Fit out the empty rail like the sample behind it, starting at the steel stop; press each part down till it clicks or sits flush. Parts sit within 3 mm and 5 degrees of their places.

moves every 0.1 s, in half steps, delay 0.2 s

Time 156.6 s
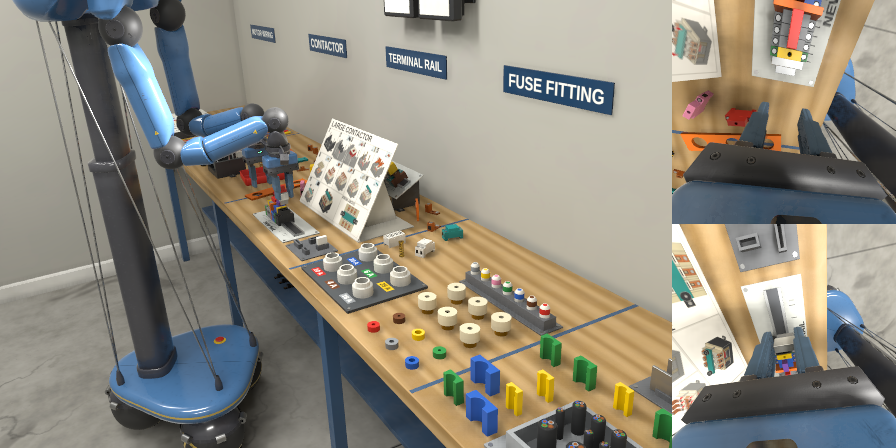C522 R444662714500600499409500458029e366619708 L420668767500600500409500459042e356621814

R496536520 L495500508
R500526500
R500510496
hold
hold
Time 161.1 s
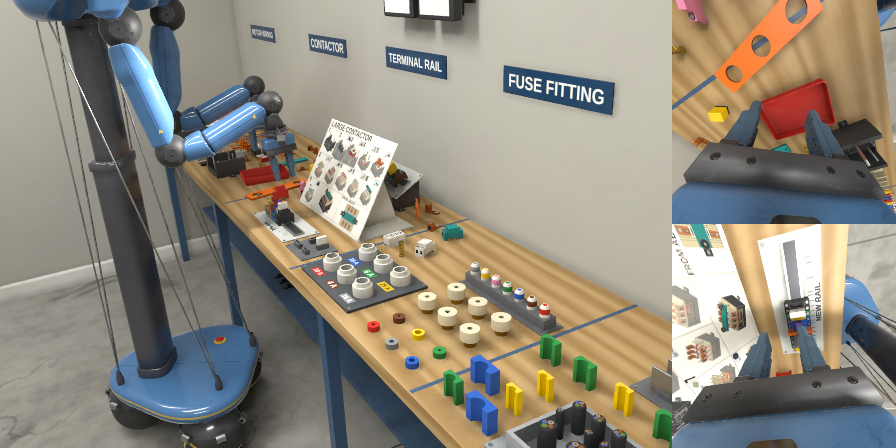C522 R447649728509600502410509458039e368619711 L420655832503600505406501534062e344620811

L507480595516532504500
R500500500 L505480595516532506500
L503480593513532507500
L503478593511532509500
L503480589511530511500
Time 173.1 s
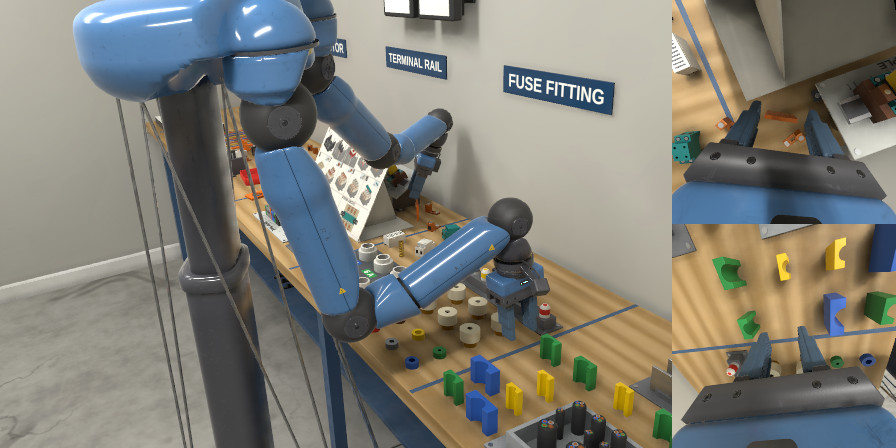C522 R567667510510599503410511459039e489639492 L542669714464593503508500600062e516613648

hold
hold
R502500478500502500523 L500514500
R504500454 L500528498498498498500
R509500431498502500500 L500532498
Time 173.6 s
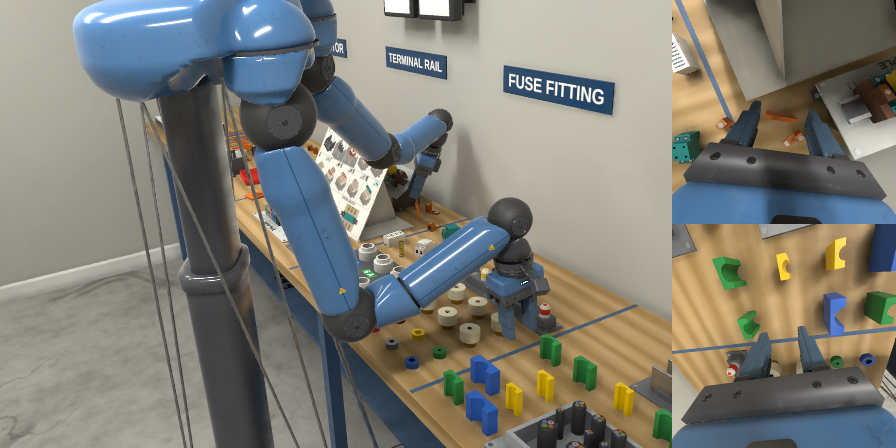C522 R568667507510599503409511459039e489639492 L542671714464593503507500600062e516613648

R511500413496504500500 L500530500
R509500404496506500500 L500528500
R510500402498506500500 L500524500
R512498403498506500500 L500514500
R512498403496506502500 L500504498500500500460
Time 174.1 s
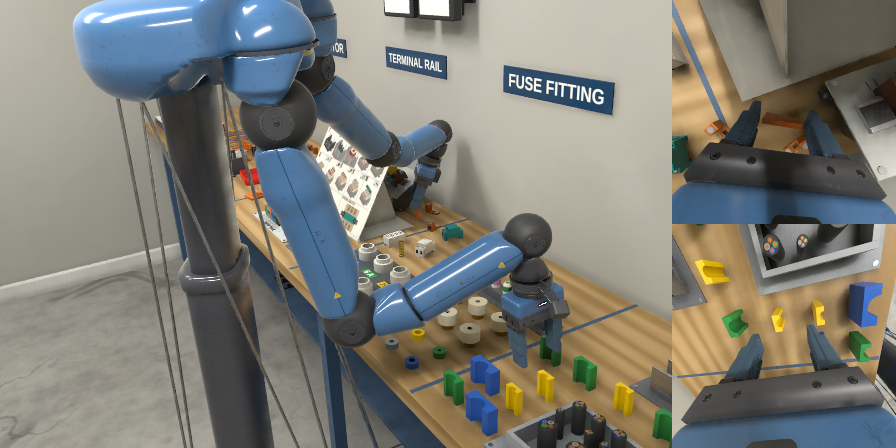C522 R571667483511599501408510463062e490639487 L542679714464593502507501600062e516612649

R509500404 L500500500502500500460
R509500404498504504500 L500500500502500500460
R509500404498506504500 L500500500500500500460
R509500410498506504500 L500500500500500500490
R507500430500504504500 L500500500500500500490
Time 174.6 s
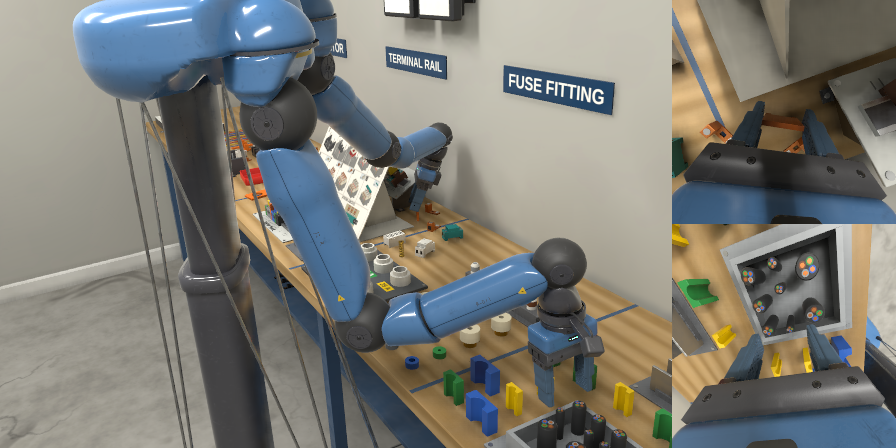C522 R573667456508600498406507468062e497636480 L542679714464593502507500600053e516612649

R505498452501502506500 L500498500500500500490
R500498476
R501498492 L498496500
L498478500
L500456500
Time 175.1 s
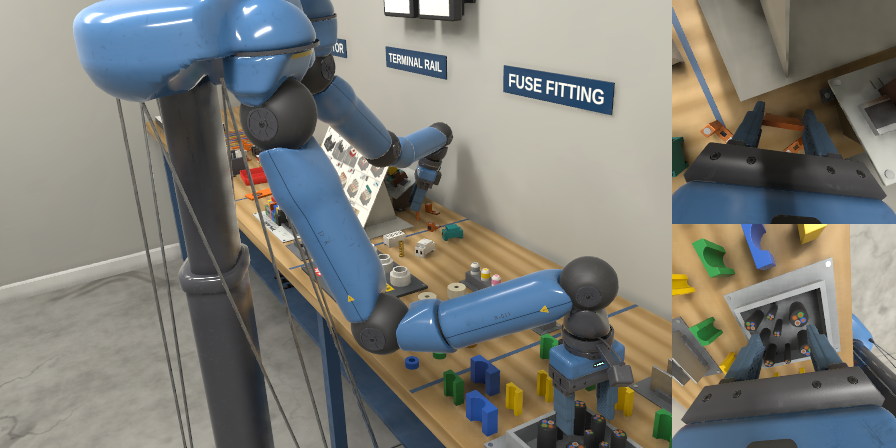C522 R574667447504600499405504469062e502634475 L542679714464593503507500600053e516612649

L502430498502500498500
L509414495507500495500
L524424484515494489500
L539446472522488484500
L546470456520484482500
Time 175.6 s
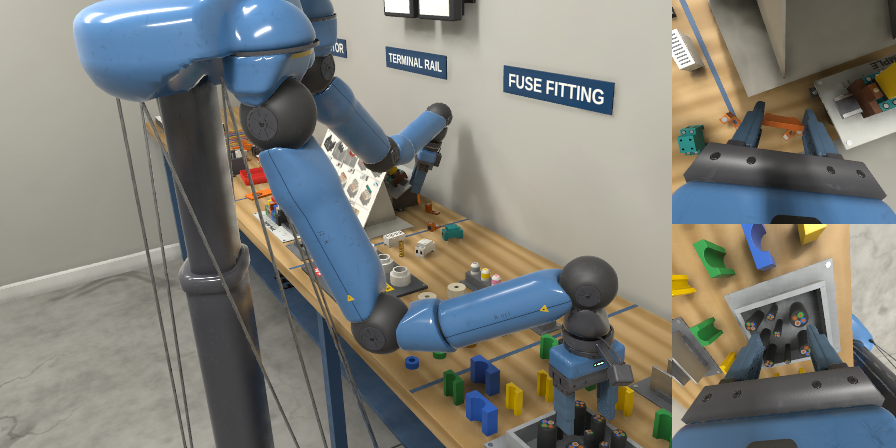C522 R574667447504600499405504469062e502634475 L545661712469595508505493600053e515616645

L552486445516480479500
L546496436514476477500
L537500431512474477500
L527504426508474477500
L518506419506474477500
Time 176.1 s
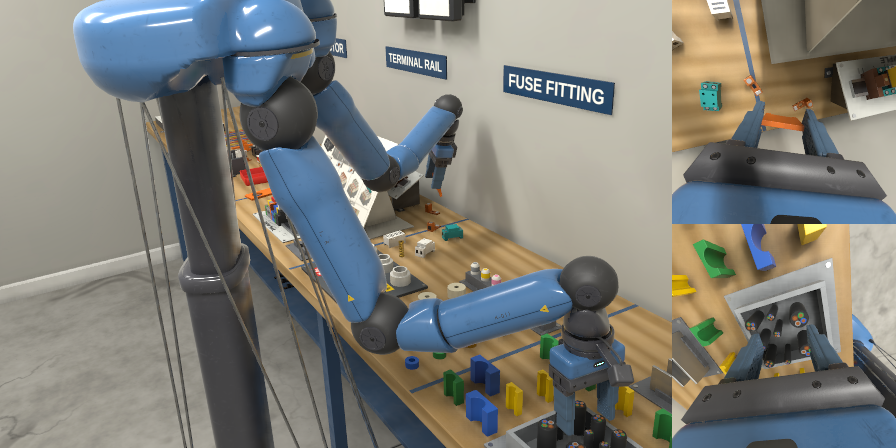C522 R575667447504600499405504469062e502634475 L558657697485597520482478596053e513625631

L511508413504474478500
L505508410502472480500
L499510405498472480500
L493512403496472480500
L488512400494472481500
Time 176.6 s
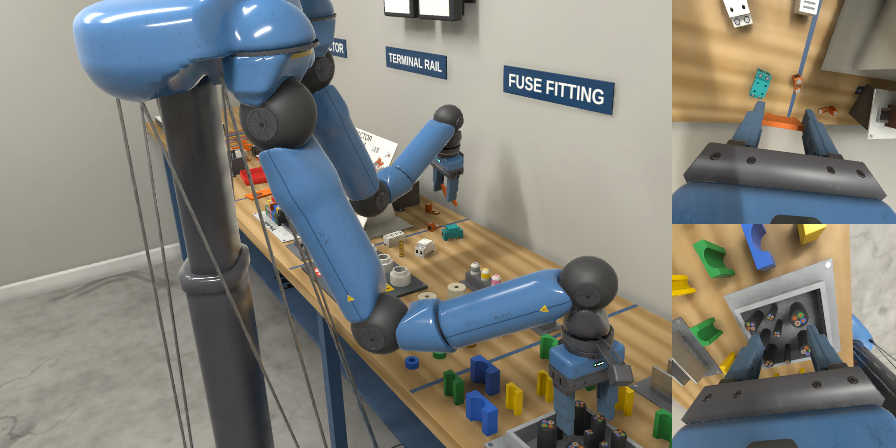C522 R574667447504600499405504469062e502634475 L561659672500598522453481586053e503635615

L484510398492472483500
L482510398491472485500
L482510400489472485500
L482508398487472487500
L480506398487474489500
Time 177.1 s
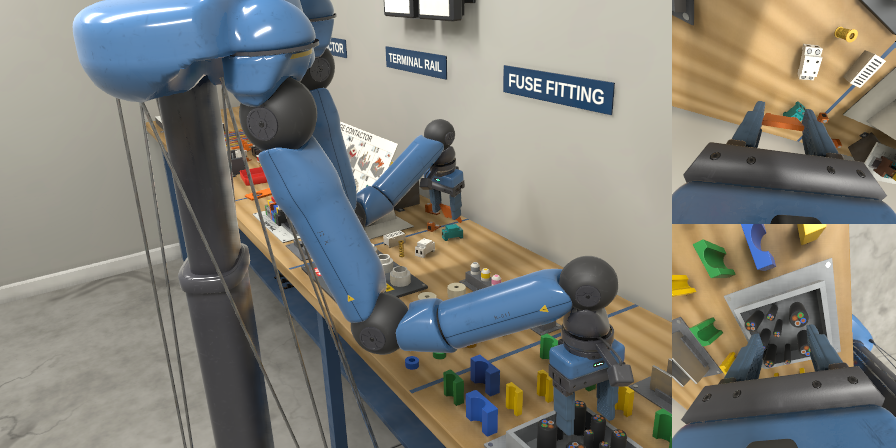C522 R574667447504600499405504469062e502634475 L556662644511598517429496571053e487640600

L480504398485474488500
L482504398483474490500
L484502398483474492500
L486500396483474492500
L488496394483474492500
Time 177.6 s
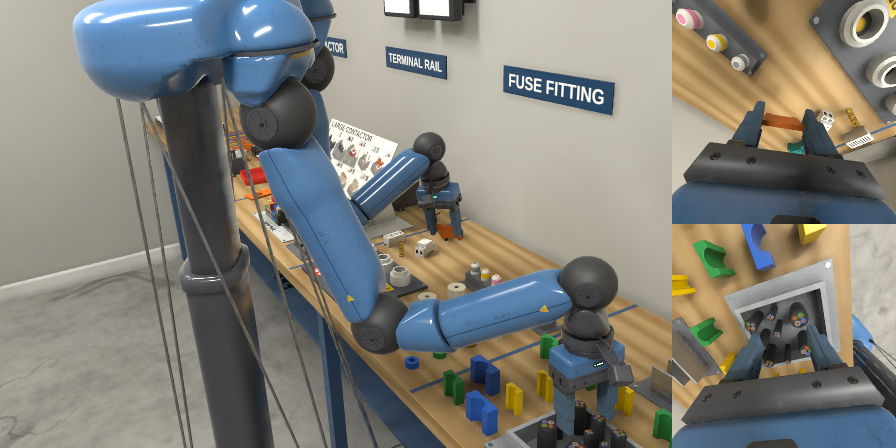C522 R574667447504600499405504469062e502634475 L551663612518598507413513547053e471641594

L490494395482474494500
L492492395480474496500
L496490393480474496500
L500488396482476496500
L502486402482478498500
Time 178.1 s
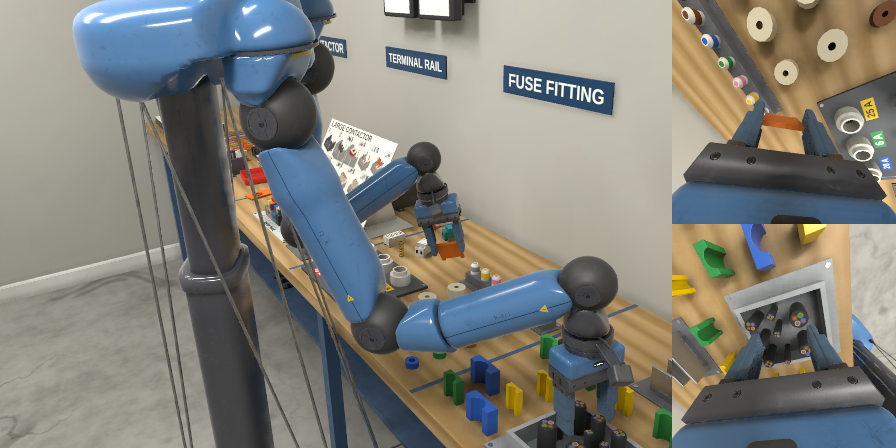C522 R574667447504600499405504469062e502634475 L548660583523597497405523520053e465640597

L504486420484480498500
L503490444490486499500
L503496470494494499500
hold
hold
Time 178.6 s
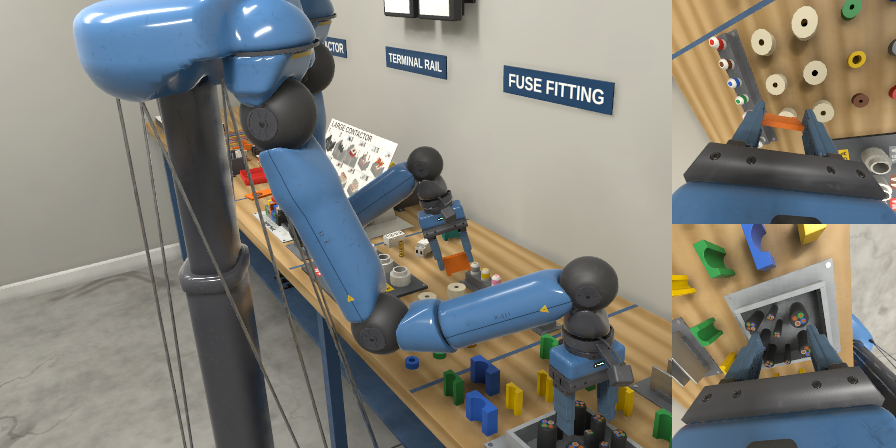C522 R574667447504600499405504469062e502634475 L549658567525596490403526505053e469641598

hold
L500498500
R500490500e500490500 L500488500e504490498
R500472500e500474500 L500472500e502472498
R500458500e500462500 L500460500e502462498
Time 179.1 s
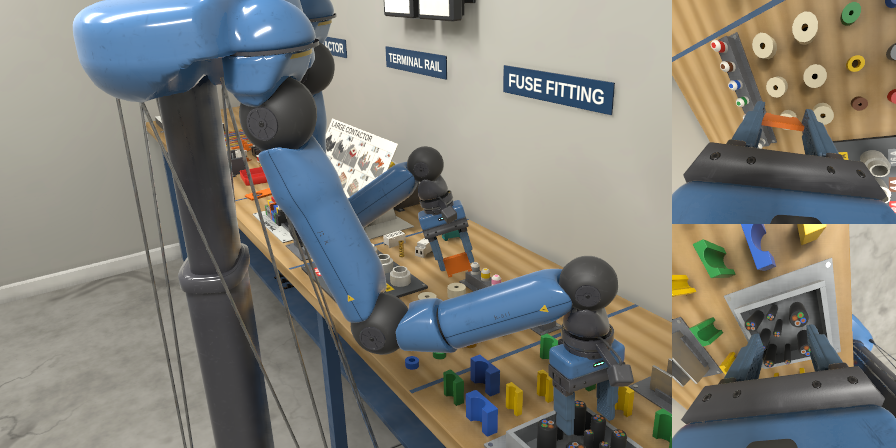C522 R574666447504600499405504469062e502633475 L549657567525596490404526506053e469640598

R498456500e500460500 L500456500e504460498
R498462500e498462500 L500462500e500460500
R500476500e498468502 L500474500e496468502
hold
hold
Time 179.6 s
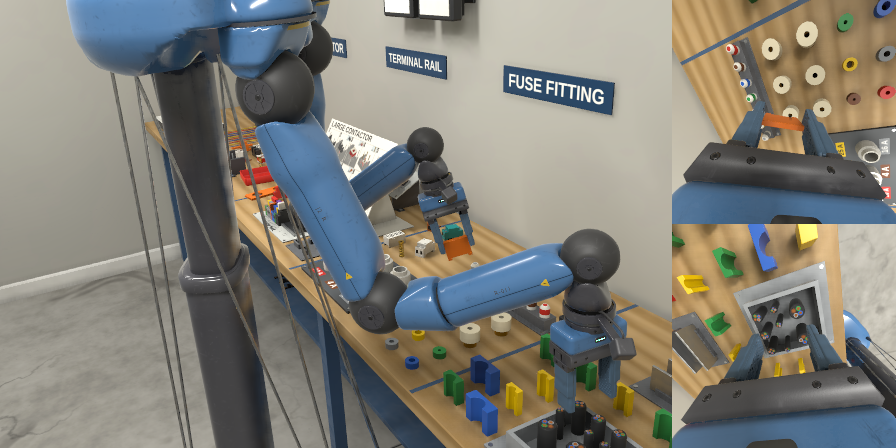C522 R574655447505600499405504469062e502623475 L549646567525596490404526506053e470629598

L500500500
hold
hold
B498501501
B491503503
B480506507
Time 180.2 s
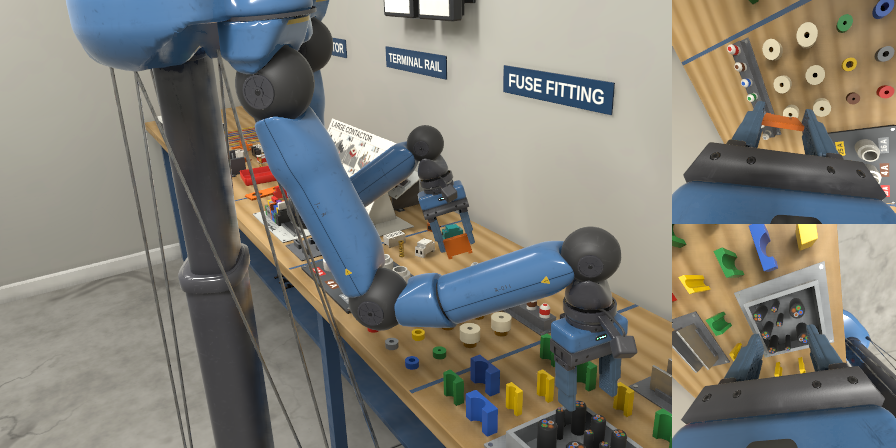C522 R574656447504600499405504469062e501623475 L549647568525596490403526505053e469629598

R494494503 B468509511
B458511514
B450513517
B445515519
B441517520
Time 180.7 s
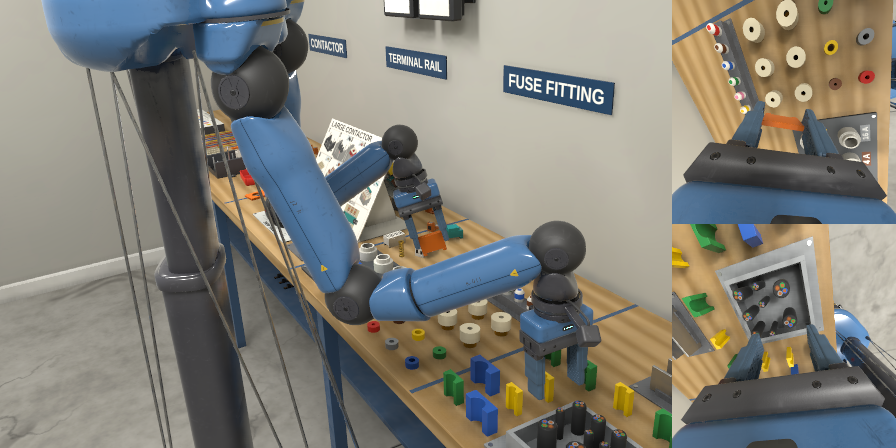C522 R558655461504600499407504464062e486623484 L526647580525596492403526500053e448629605

B440517521
B441516521
B445515520
R500500498 B450513518
B457511515
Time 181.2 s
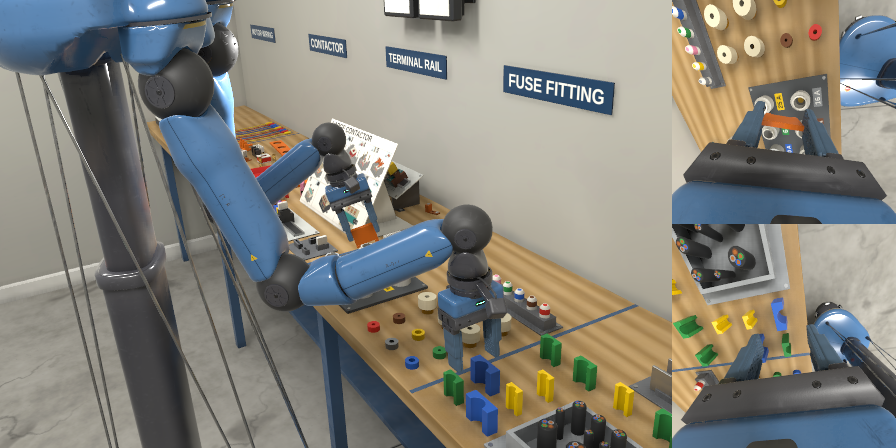C522 R534655479505600499410504457062e458623498 L493647595526596493404526493053e411629616

B466509512
B476507509
B488504505
B497503502
B499507502
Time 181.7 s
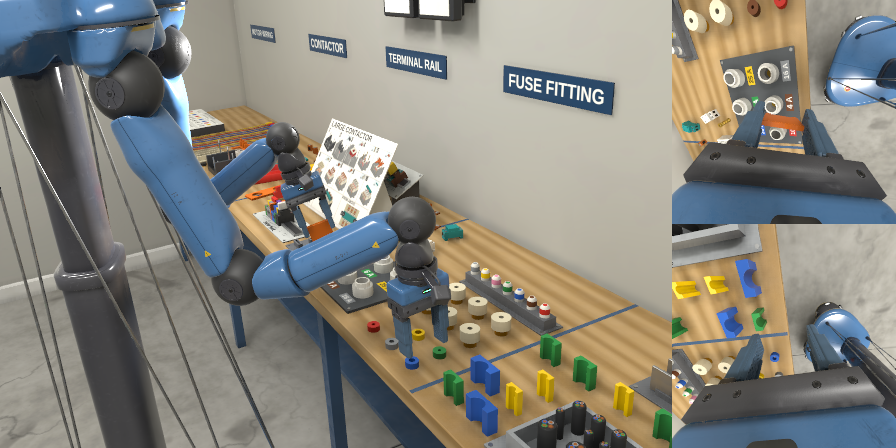C522 R519655488505600499412504453062e443623503 L474646603527596495404526489053e391629619

L506502499500500502500 B497515505
L498500504 B494524508
B491531511
B489537513
B488542515
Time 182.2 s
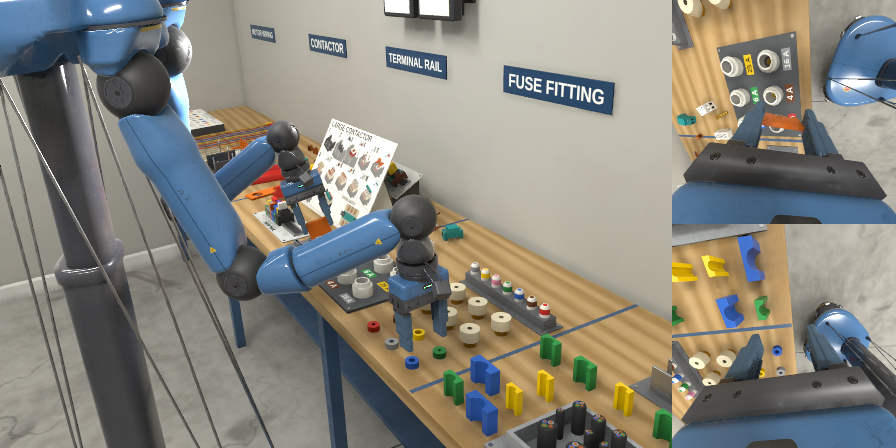C522 R519656503504600500413504451062e442623514 L470647616526596496404525487053e387629629

B487546516
B487548517
B488548517
B487549517
B487548517
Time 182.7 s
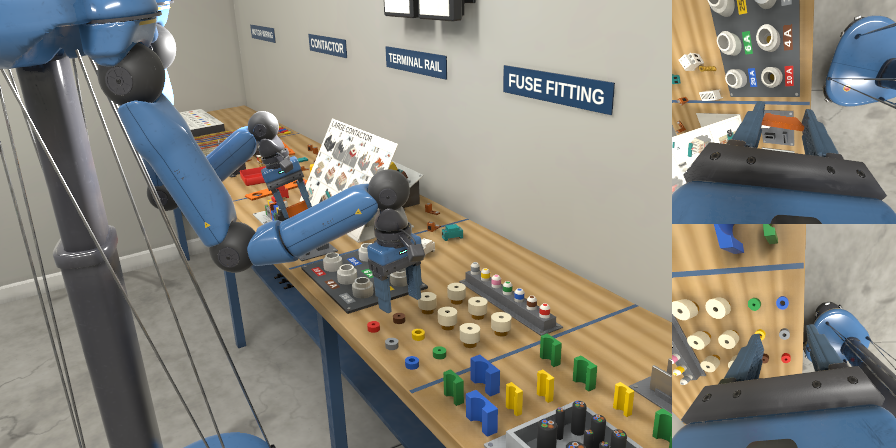C522 R513656534505600500416504446062e435623543 L457647644526596497405525481053e373629654

B487546517
B489542515
B490537513
B492531511
B494524509
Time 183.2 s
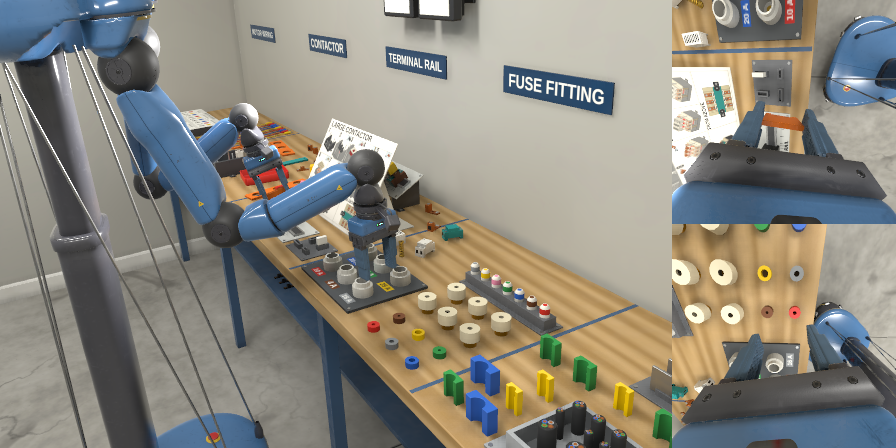C522 R503655568505600500420504441062e426623570 L441647675527596498407525475053e358629677

B496517506
B498509503
B500503502
B505504503
B511510505
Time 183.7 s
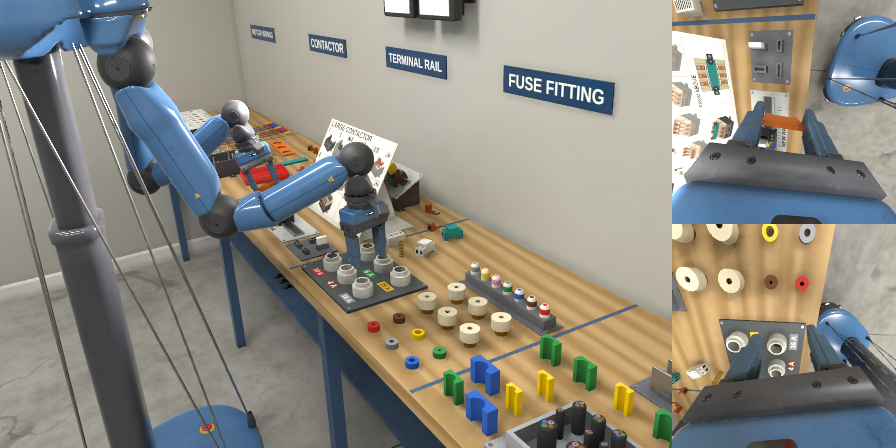C522 R502655577505600500421504439062e424623579 L437647682527596499407525473053e353629684

B517517507
B521523510
B526528513
B530532515
B533534516
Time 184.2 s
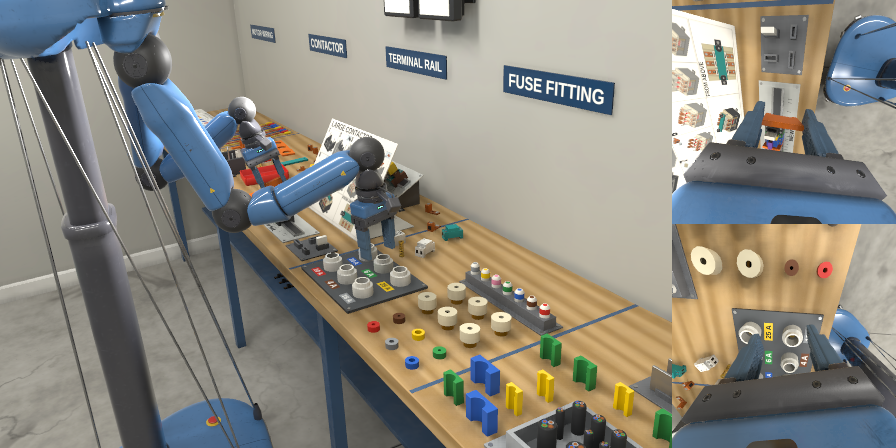C522 R511655596505600501423504436062e432623593 L443647699527596500408525470053e358629696

B534536516
B535536517
B535537518
B535536517
B533534516
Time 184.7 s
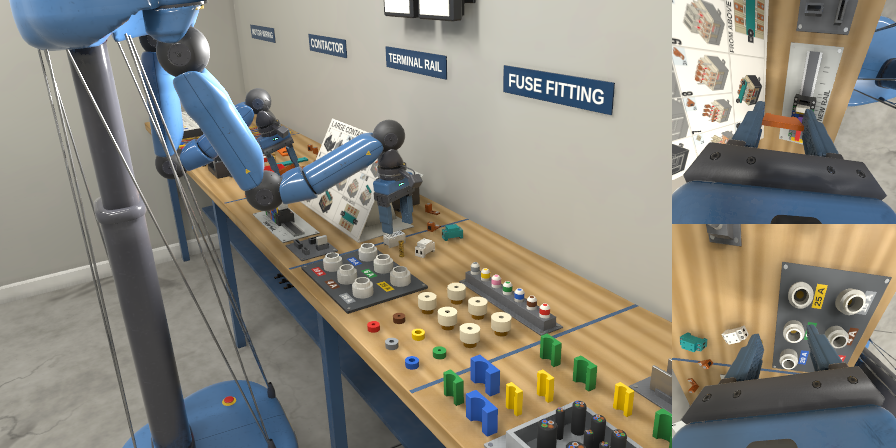C522 R525656628504600501427504432062e447623623 L451647726526596502410525464053e366629721

B530531515
B526528513
B522523511
B518518509
B513513506
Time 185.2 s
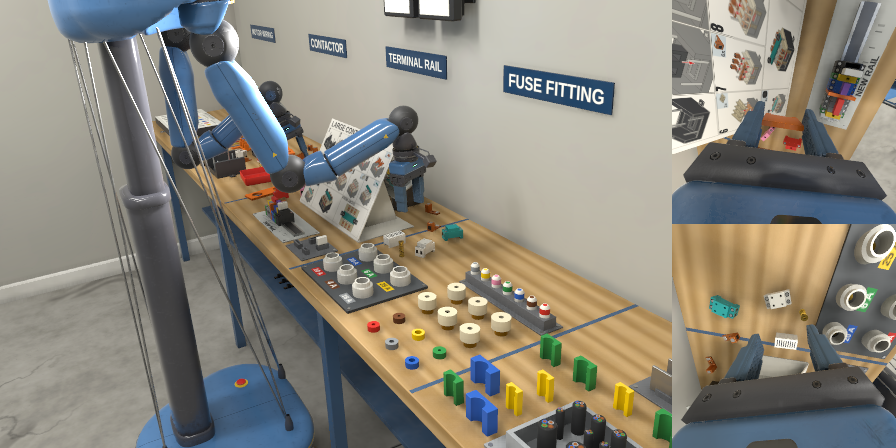C522 R536656658504600501431503428062e458623648 L456647753526596503412525459053e371629742

B507507503
hold
hold
hold
hold
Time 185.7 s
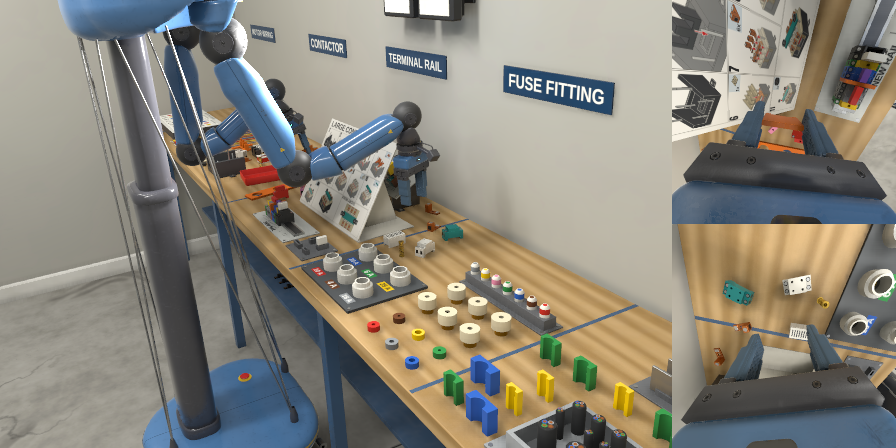C522 R537655664504600501432504427062e460623654 L457647758526596503413525458053e373629746

hold
hold
R505516488500500502500 L496504480492500499500
R511532469500500504500 L489508449484502496500
R515546453499500506500 L482512422478504500500
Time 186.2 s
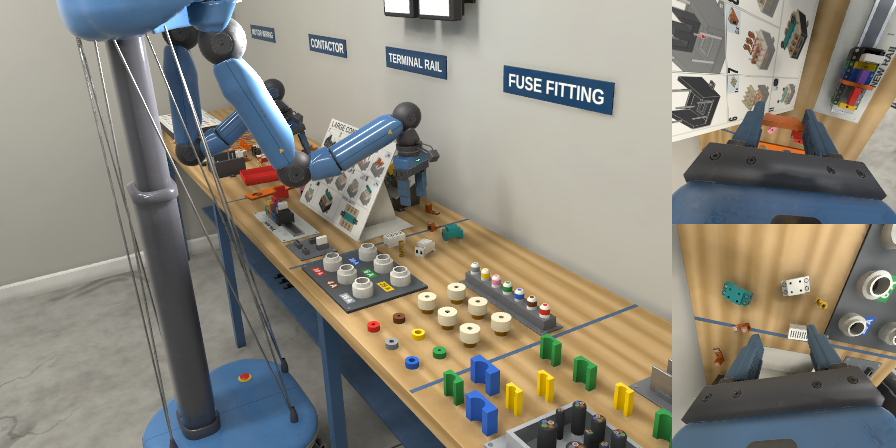C522 R538657663504600501432503427062e460623654 L457647756526596501413524458053e372629746

R517554445499500506500 L477516405473504505500
R517548453 L476518397473504511500
R513536469 L474520399472506515500
R508518485 L473524403477504514500
L475532409481502510500
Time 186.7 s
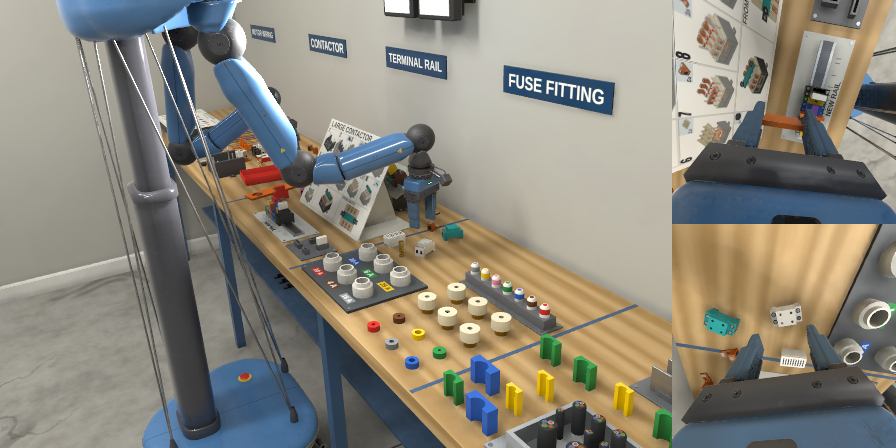C522 R542670651500600501432500427062e463622650 L450652728518595476410507457053e366629748

L481550432485502505500
L490564459490502501500
R498500500 L496562482
L498548496
L500526500
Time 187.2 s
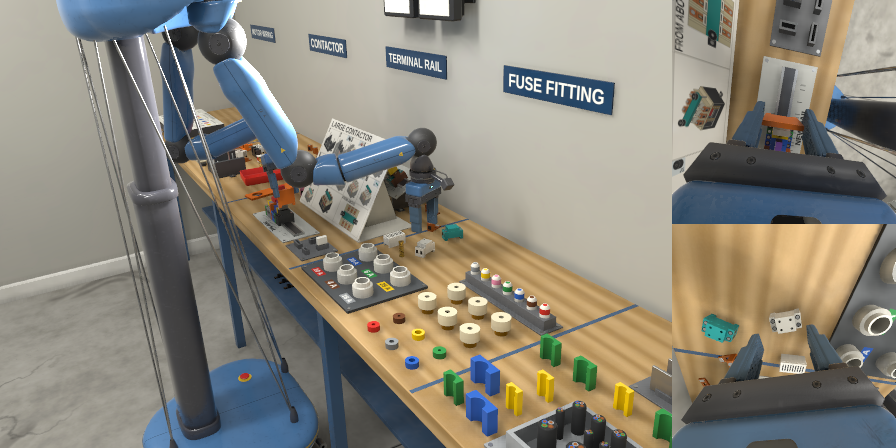C522 R542670651500600501432501427062e463622650 L446667715515593467409500458053e362628752

L502508502
hold
hold
hold
hold
hold
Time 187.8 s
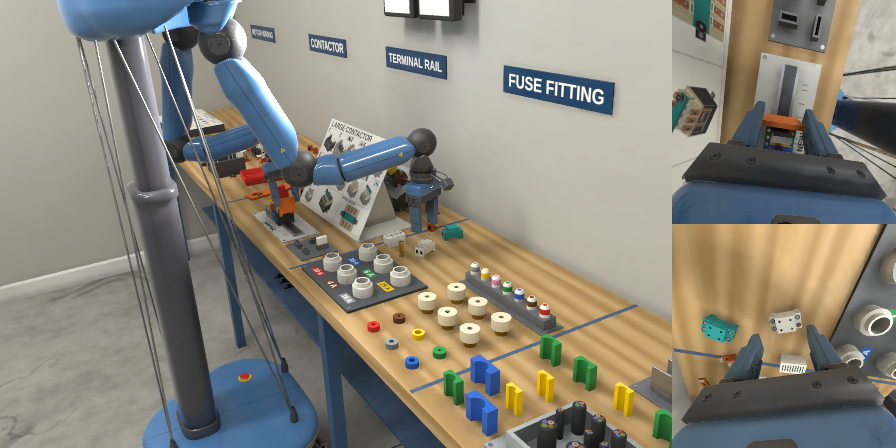C522 R542670651500600501432500427062e463622650 L447669715515593467409500458053e361627752

R500522498 L498478498
R498546496498502500500 L498460496
R499552494 L499474494
R500548496500500500500 L499498494
R500542498 L498520496
R500534500 L498534500
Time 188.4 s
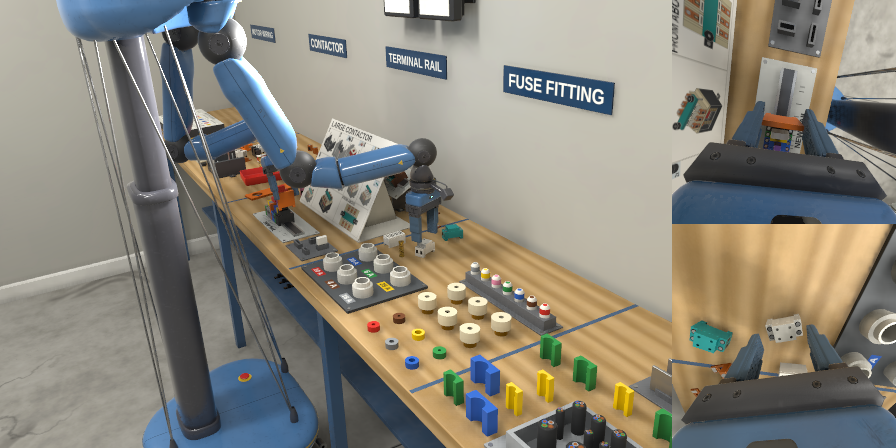C522 R542681650500600500431500427062e463622650 L446664714515593467409500458053e362628752

R500520500 L498526502
L500508500
hold
hold
R498500500500500500460
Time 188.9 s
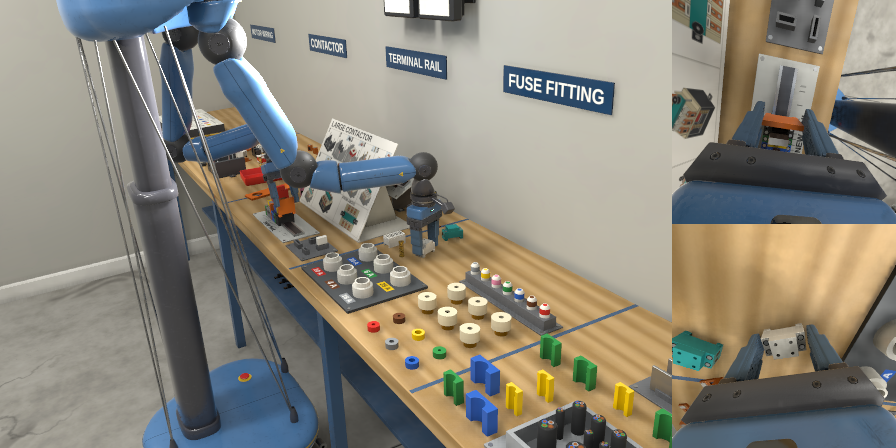C522 R542686650500600500431500427062e463622650 L446669714515593467409500458053e361627752

R498500500500500500460
R500500500500500500460
hold
R500498500500500500460
R500498500500500500490
R500500500500500500490
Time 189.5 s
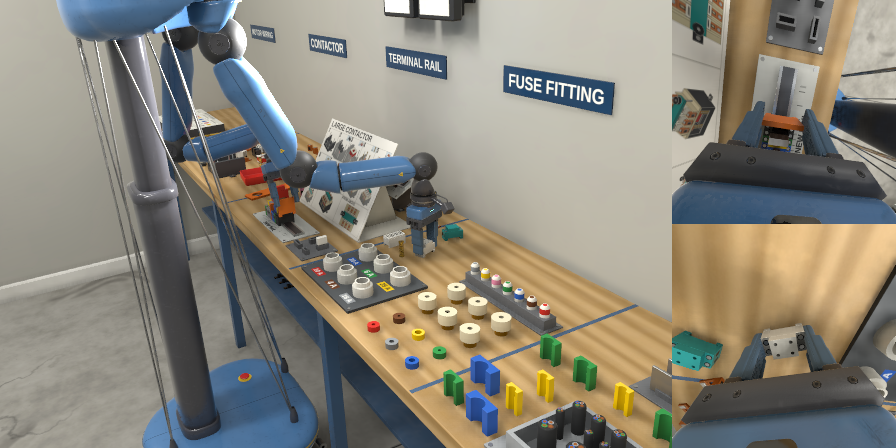C522 R542686650500600500431500427053e463622650 L446669714515593467409500458053e361627752

R500500500500500500490
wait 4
R498496500
R498478500
R500454502
R498428502500502500500
R487414505500504500500
R460428516500514500500
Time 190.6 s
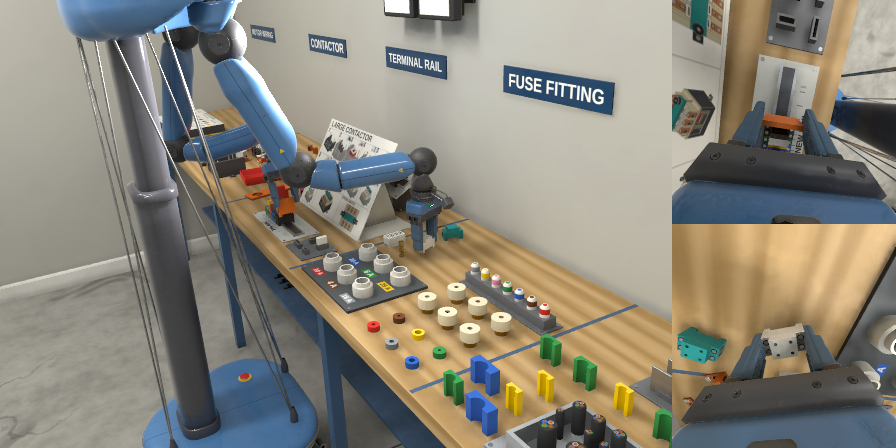C522 R542676650500600500431500428053e462622650 L446669714515593467409500458053e361627752

R431452529500524502500
R412474536500526500500
R406488539500526498500
R404496541502524498500
R405498543502520498500
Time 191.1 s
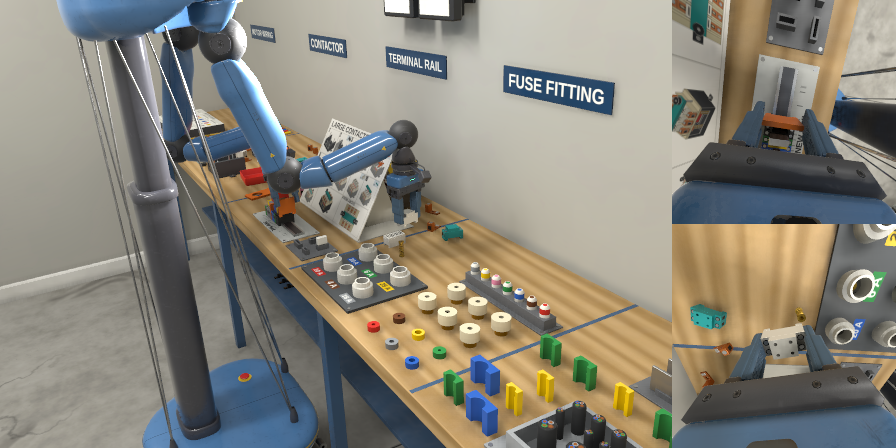C522 R524664658502600499418501443053e446627651 L446669714515593467409500458053e361627752

R409498547502516498500
R413496552502510498500
R416496558502504500500
R419498564502500502500
R427498571502494502500
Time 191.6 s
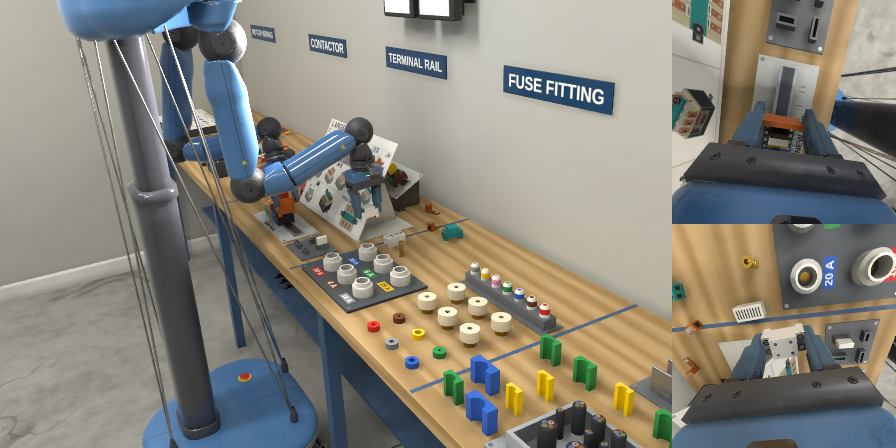C522 R499663671504600501412504454053e424630649 L446669714515593467409500458053e361627752

R437500572502488500500
R452500562502488500500
R469500547502490502500
R485500527
hold
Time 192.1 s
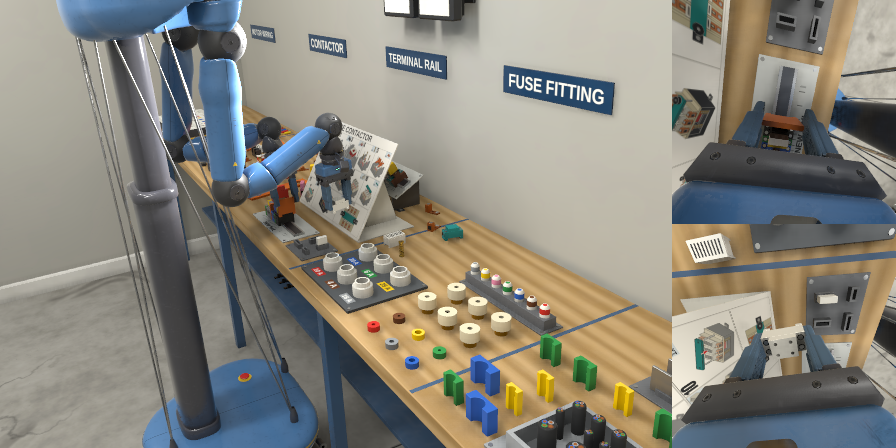C522 R484663687504600501415504447053e419629645 L446669714515593467409500458053e361627752

hold
hold
hold
hold
hold
hold
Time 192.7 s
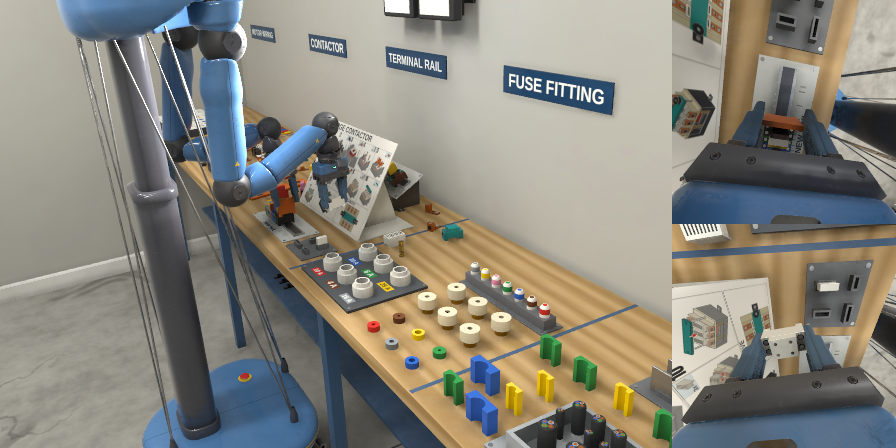C522 R483663689503600502416503446053e419629645 L446669714515593467409500458053e361627752

L495518506
L491536511502500500500
L493538509
L497532506
L500526502
L500522498
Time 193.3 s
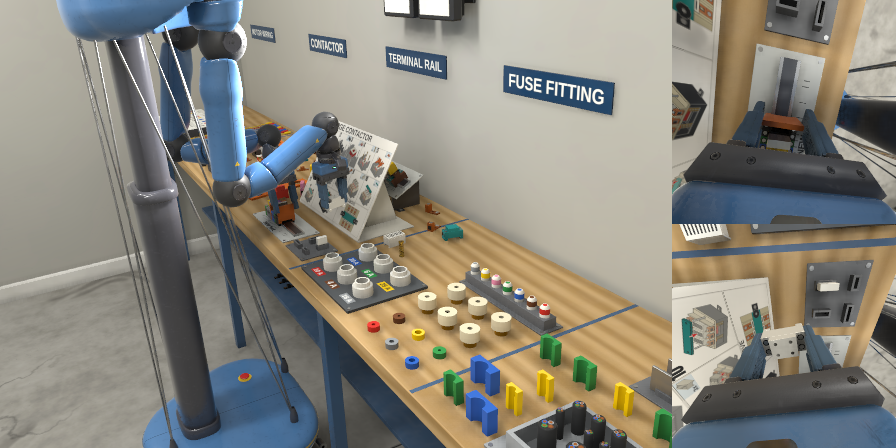C522 R483663689503600502416503446053e419629645 L445678716515594468409500458053e359627752

R500500498 L500522496
R500500498 L501526494
L500516496
L498504498
L498502498
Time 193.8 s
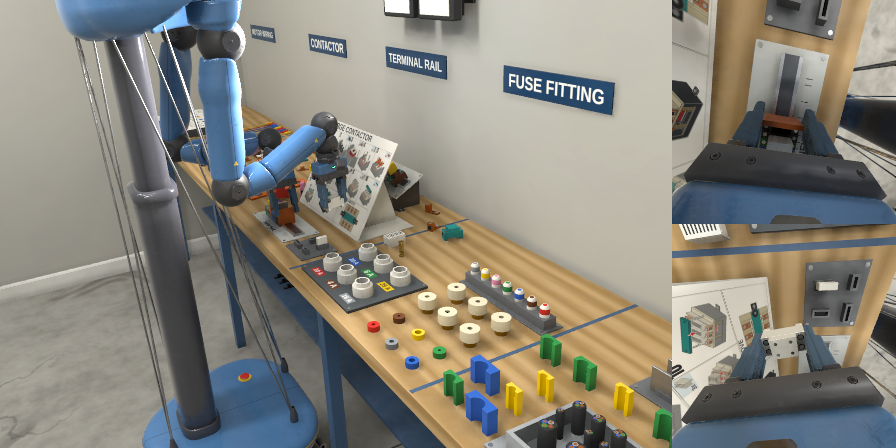C522 R483663689503600502416503446053e419629645 L445678716515594468409500458053e359627752

hold
hold
hold
L500500500500500500500
hold
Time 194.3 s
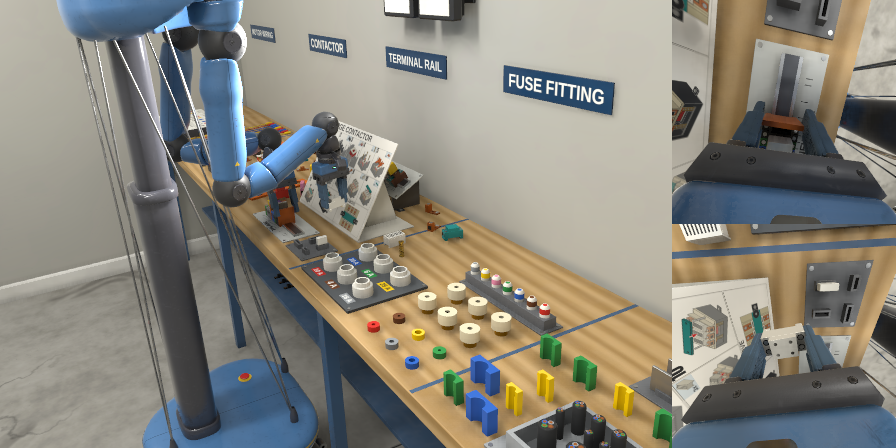C522 R483663689503600502416503446053e419629645 L445678716515594468409500458053e359627752

hold
hold
L498500500500500500510
hold
hold
hold
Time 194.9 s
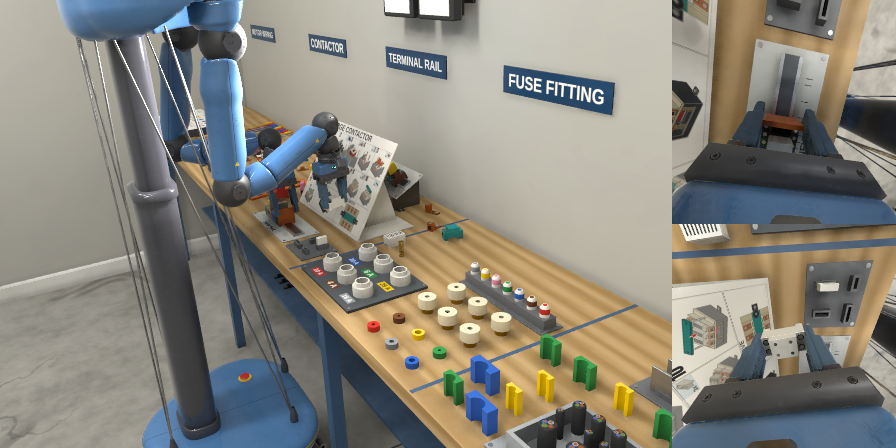C522 R483663689503600502416503446053e419629645 L445678716514594468409500458057e359627752

hold
hold
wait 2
L502498498
L500484498
L500464498
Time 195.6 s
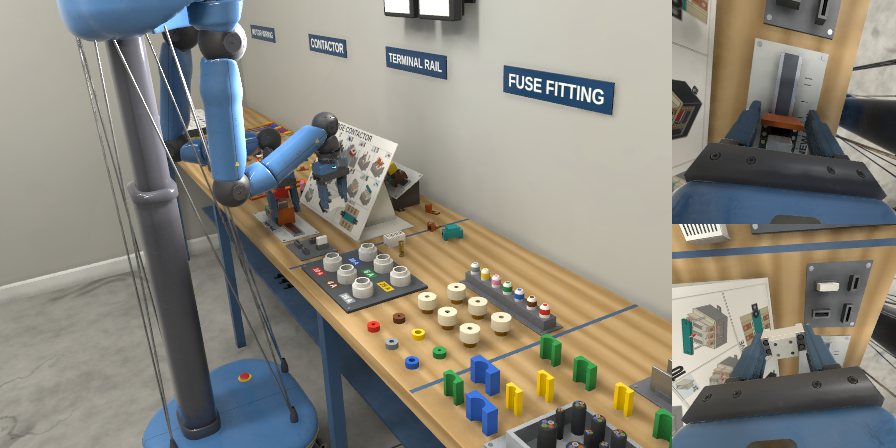C522 R483663689503600502416503446053e419629645 L445678716514594468409500458063e359627753

L503446510504500500500
L509432529508500503500
L514442558513500507500
R498500500 L520462584519500508500
R485500509 L525476597522498504500
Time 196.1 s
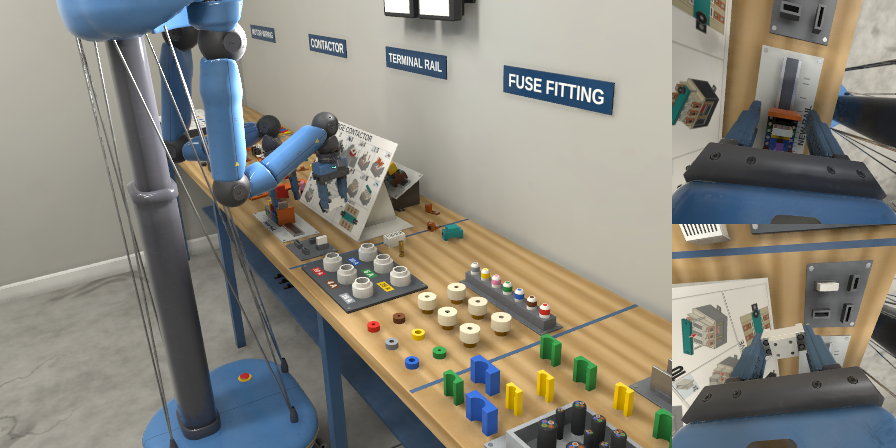C522 R483663689503600502416503446053e419629645 L446665720513595472409500458063e363628750

R466498523502504500500 L526480599522498498500
R442496537502506500500 L525482597522498496500
R423496547502508500500 L523482597525498494500
R416496554502510502500 L518484580522500498500
R414496556504510502500 L512488557516500502500
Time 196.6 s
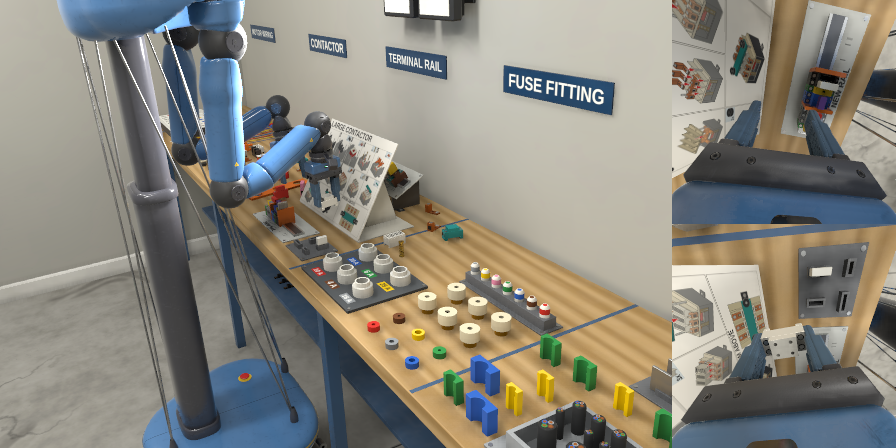C522 R473662695503600502414504449053e417629640 L453658746513599491410508457063e371629747

R416500554504508502500 L509494533510498501500
R419508552502508504500
R434530542497508506500 L502500502502500500500
R455554528495506506500
R477560514496502504500
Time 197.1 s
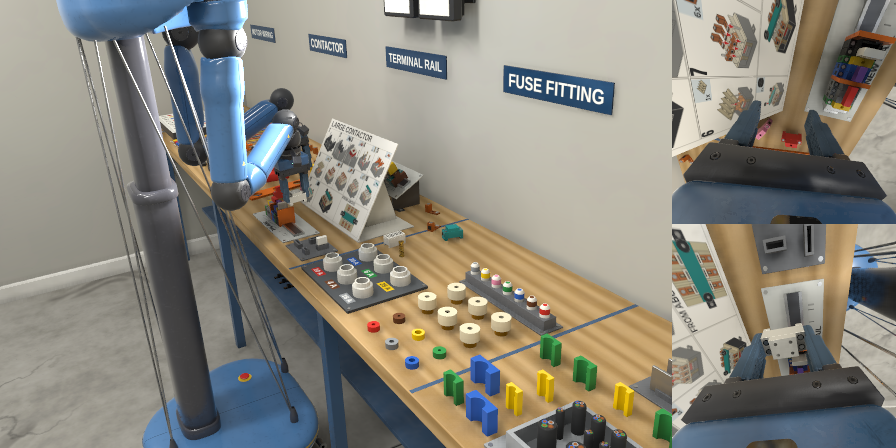C522 R449665710502600502410503457053e421629637 L456656757513599502410513458063e375630747

R494552503
R500532500
R500510500500500500500
R500500500
L498500500
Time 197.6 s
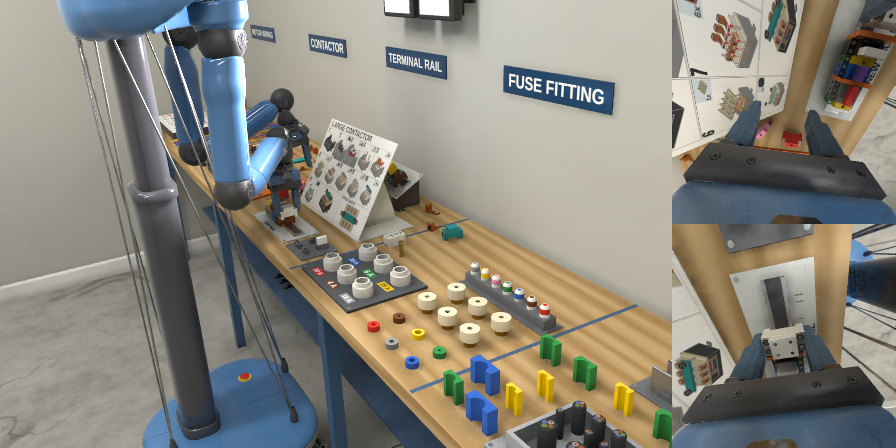C522 R446676712500600500409500458053e422629637 L456656757513599502410513458063e375630747

hold
hold
hold
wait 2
L502500500
R500498502
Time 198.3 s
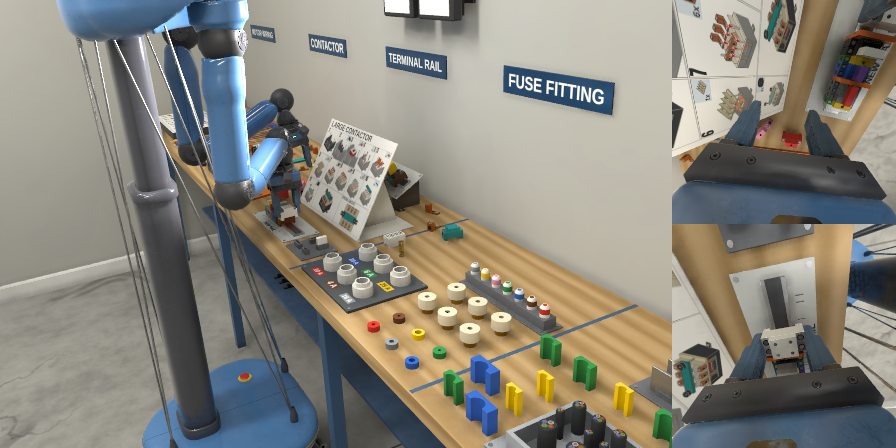C522 R446676712500600500409500458053e422629637 L456656757513599502410513458063e375630747

hold
hold
R501518506500502500500
R503536512
R501536510
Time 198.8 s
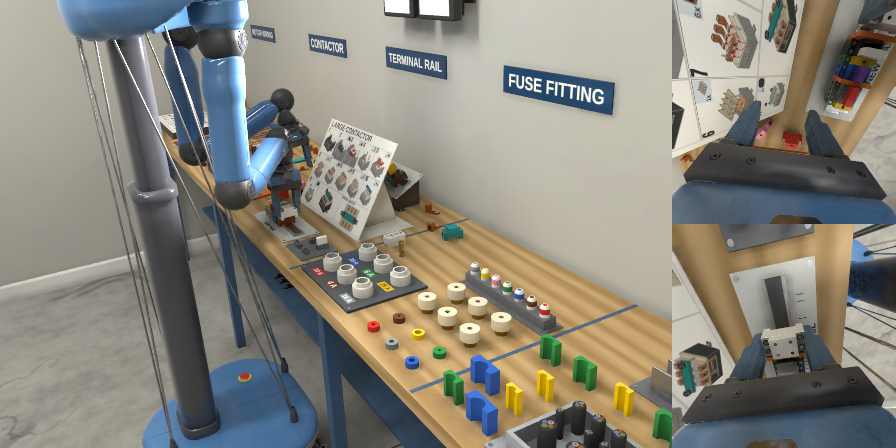C522 R446678713500600500409500458053e422629637 L456656757513599502410513458063e375630747

R500530504
R498524502
R500522500500500500500 L500500500
R502524500
R502528500
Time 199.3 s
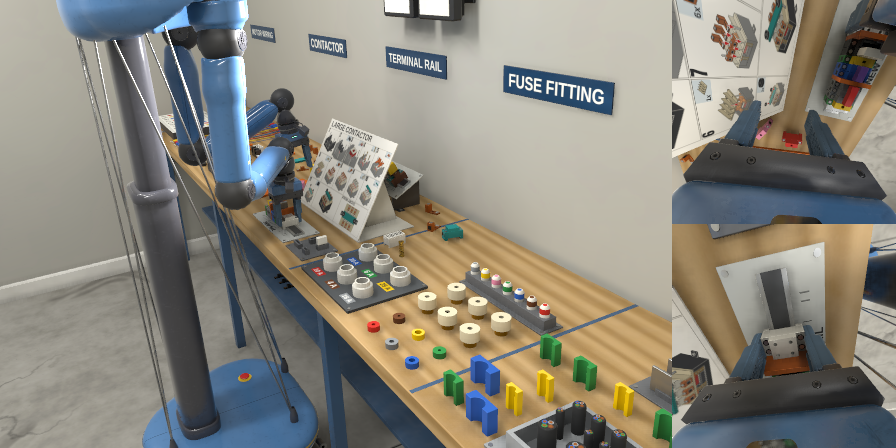C522 R446685714500600500409500458053e422629638 L455656757513599502410513458063e375629747

R502516500
R502504500
R502502500
hold
L500498500
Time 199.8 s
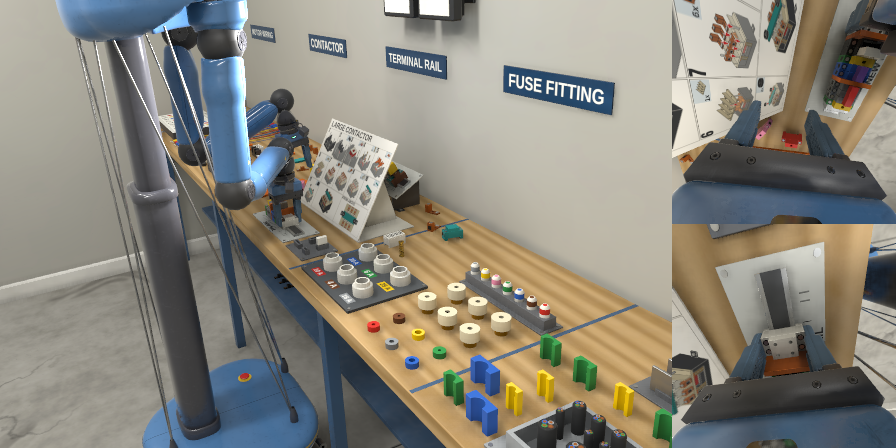C522 R446685714500600500409500458053e422629638 L456657757513599502410513458063e375630747

hold
R500500500
hold
hold
hold
